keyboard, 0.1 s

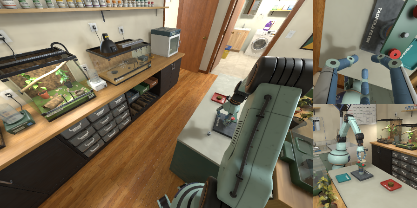R 477 582 470, -1 100 0, 73 1 -68, 37, tips 0 -27 147, 23 13 147, -23 13 147. Base. Camera 739, 0 69 73, 100 0 0

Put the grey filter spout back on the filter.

> a15 f14 s11 q4
